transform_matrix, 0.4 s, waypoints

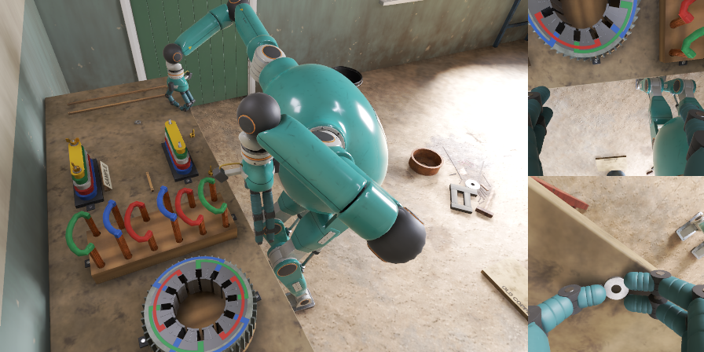R 389 -461 -1, 1 1 -100, -75 66 0, 15, tips 0 -18 129, 12 15 130, -12 15 130. L 269 357 271, 0 0 -100, 0 -100 0, 126, tips 0 75 145, 12 -74 147, -12 -74 147. Base. Camera 391 832 846, -20 -69 -70, -97 25 3
right matrix: -0.665 -0.747 0.006 0.389 -0.747 0.665 0.009 -0.461 -0.011 0.002 -1.000 -0.001; gripper: 0.015; thumb: 0.000 -0.018 0.129; index: 0.012 0.015 0.130; middle: -0.012 0.015 0.130
left matrix: 1.000 0.000 0.000 0.269 0.000 -1.000 0.000 0.357 0.000 0.000 -1.000 0.271; gripper: 0.126; thumb: 0.000 0.075 0.145; index: 0.012 -0.074 0.147; middle: -0.012 -0.074 0.147
base: 0.000 0.000 0.000

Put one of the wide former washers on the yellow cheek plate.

right matrix: -0.665 -0.747 0.005 0.388 -0.747 0.665 0.009 -0.461 -0.010 0.002 -1.000 0.009; gripper: 0.000; thumb: 0.000 -0.016 0.128; index: 0.012 0.012 0.129; middle: -0.012 0.011 0.130
